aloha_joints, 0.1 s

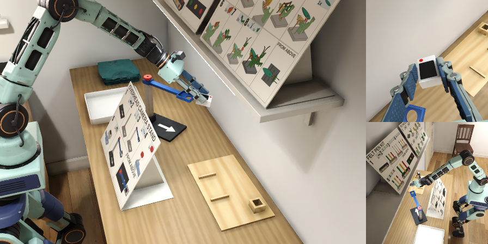R joints -29 36 -8 96 -69 35 -69, 696 104 1033, 67 -37 -65, -52 -85 -5, 39. Torso joints 374. Base. Camera 225 -1049 1788, 27 77 -58, 95 -32 0
[-0.507, 0.626, -0.137, 1.674, -1.205, 0.619, -1.207, 0.28, 0.374, 0.000, 0.000, 0.000]

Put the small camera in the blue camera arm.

[-0.624, 0.723, -0.118, 1.503, -1.094, 0.918, -1.160, 0.22, 0.374, 0.000, 0.000, 0.000]
